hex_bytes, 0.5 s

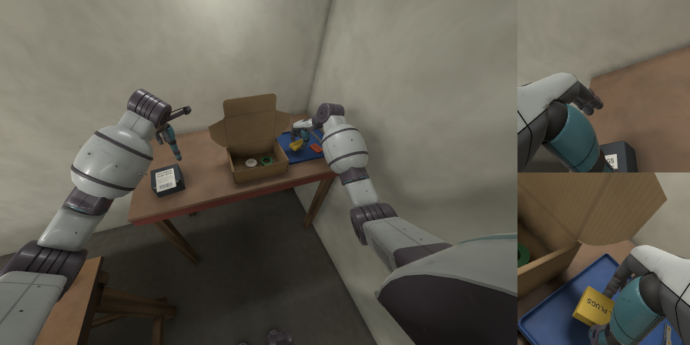R 211 599 745, 0 100 0, -56 0 83, 27, tips 22 25 153, 22 90 155, 9 56 79. L -362 469 556, 0 100 0, 67 0 -75, 119, tips 21 14 152, 30 -130 154, 6 -130 154. Base. Camera 664, 0 75 67, 100 0 0

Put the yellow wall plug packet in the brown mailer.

AE46EA4D084A97A656E61800800800800800800800800800800800800800800800000800800800800800800800800800800800800
